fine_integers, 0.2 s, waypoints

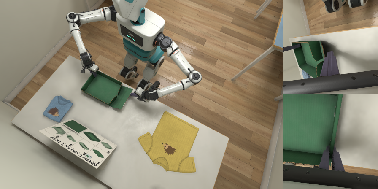R 471 -163 27, 0 -1 -100, 16 -99 1, 9. L 423 216 56, 11 -65 -75, -12 74 -66, 0. Base. Camera 748 524 1196, -30 -20 -93, -60 80 3
47111,-16302,2676,31173,2535,39,885,42287,21567,5581,-2271,28737,-10885,0,0,0,0

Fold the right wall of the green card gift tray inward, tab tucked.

47095,-16351,2481,31084,2518,-17,44,42434,21039,5672,-2285,28719,-10885,0,10,5,1
